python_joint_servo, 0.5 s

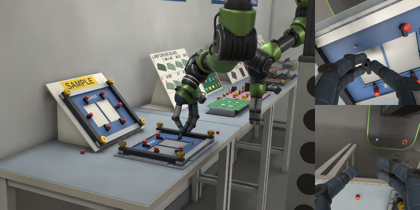R joints -65 -44 113 -22 -102 -33, 122 -228 82, 0 0 -100, -17 98 0, 30, tips 0 -24 146, 12 23 147, -12 23 147. L joints -56 -1 81 -35 -101 -61, 316 -15 68, 1 1 -100, 45 89 1, 4, tips 0 12 145, 12 -9 147, -12 -10 147. Torso joints 825. Base. Camera -227 1308 468, 43 -88 -22, -89 -45 3
right.servo_j([-1.136, -0.770, 1.964, -0.385, -1.782, -0.577])
right.gripper.move(0.030)
right.move_thumb(0.000, -0.024, 0.146)
right.move_index(0.012, 0.023, 0.147)
right.move_middle(-0.012, 0.023, 0.147)
left.servo_j([-0.979, -0.019, 1.421, -0.618, -1.756, -1.064])
left.gripper.move(0.004)
left.move_thumb(0.000, 0.012, 0.145)
left.move_index(0.012, -0.009, 0.147)
left.move_middle(-0.012, -0.010, 0.147)
torso.move(0.825)
base.move(0.000, 0.000, 0.000)

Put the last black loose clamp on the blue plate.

left.servo_j([-1.055, 0.014, 1.338, -0.568, -1.759, -0.960])
left.gripper.move(0.000)
left.move_thumb(0.000, 0.007, 0.143)
left.move_index(0.012, -0.005, 0.145)
left.move_middle(-0.012, -0.006, 0.145)
